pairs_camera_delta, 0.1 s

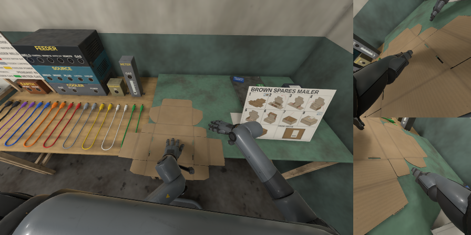R 259 116 751, 2 65 76, -44 -68 59, 27, tips 59 103 74, 33 140 100, 6 153 101, -22 144 97. L -11 217 668, 1 62 78, -2 78 -62, 28, tips 59 -103 74, 33 -143 97, 6 -153 101, -22 -144 97. Base. Camera 1461, 0 -60 -80

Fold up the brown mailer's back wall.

R: position x=+9 y=-7 z=+17 rotation rx=+4.0 ry=-2.2 rz=-0.5 grip=-1 thumb thumb_x=+0 thumb_y=+0 thumb_z=+0 index index_x=+0 index_y=+3 index_z=-3 middle middle_x=+0 middle_y=+0 middle_z=+0 ring ring_x=+0 ring_y=+0 ring_z=+0 | L: position x=+33 y=-4 z=+16 rotation rx=+4.6 ry=+1.7 rz=+2.3 grip=-1 thumb thumb_x=+0 thumb_y=+0 thumb_z=+0 index index_x=+0 index_y=+1 index_z=+0 middle middle_x=+0 middle_y=+0 middle_z=+0 ring ring_x=+0 ring_y=+0 ring_z=+0 | base forward=+0 left=+0 turn_left=+0.0
